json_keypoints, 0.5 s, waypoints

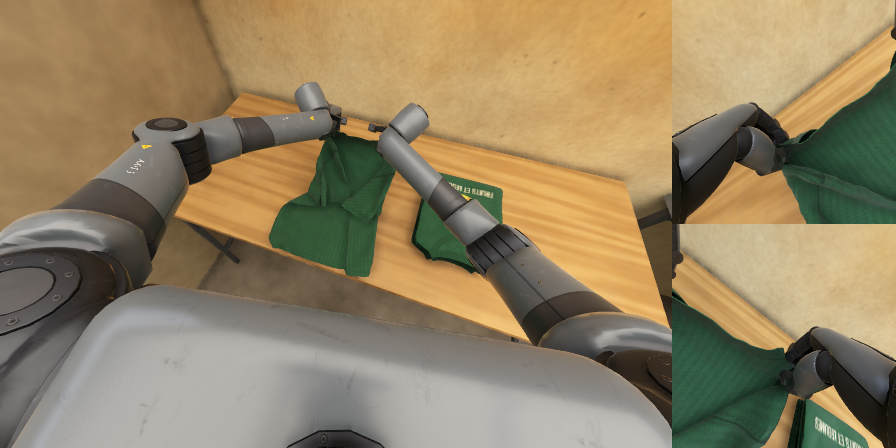R 716 -96 182, 5 0 -100, 98 -18 5, 0, tips 16 50 119, 25 58 124, 6 59 125, -13 52 121. L 760 122 182, 6 -1 -100, -98 18 -6, 0, tips 16 -47 120, 25 -59 124, 6 -58 124, -13 -53 121. Base. Head 9 62. Camera 114 10 732, 46 7 -88, 16 -99 0
{"right": {"points": [710.2, -95.8, 302.0, 706.2, -94.6, 181.7, 725.8, -98.2, 182.7], "thumb": [15.6, 49.8, 119.0], "index": [24.5, 58.1, 124.0], "middle": [5.6, 58.7, 124.9], "ring": [-13.1, 52.5, 121.1]}, "left": {"points": [753.6, 123.4, 301.5, 750.5, 123.7, 181.1, 770.1, 120.2, 182.3], "thumb": [16.3, -46.8, 120.1], "index": [24.6, -58.8, 124.3], "middle": [5.6, -58.0, 123.9], "ring": [-13.1, -53.1, 121.1]}, "base": [0.0, 0.0, 0.000], "head": [0.156, 1.083]}

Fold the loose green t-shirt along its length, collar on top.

{"right": {"points": [697.5, -106.7, 302.3, 695.2, -105.4, 181.9, 714.8, -109.0, 183.1], "thumb": [22.0, 73.8, 104.0], "index": [22.5, 37.1, 114.0], "middle": [5.6, 45.5, 118.6], "ring": [-13.2, 52.8, 121.1]}, "left": {"points": [744.8, 110.9, 301.6, 742.7, 111.5, 181.2, 762.3, 108.0, 182.5], "thumb": [22.4, -74.3, 103.9], "index": [22.5, -36.4, 114.1], "middle": [5.6, -48.5, 119.0], "ring": [-13.2, -53.0, 121.1]}, "base": [8.5, 0.1, 0.026]}
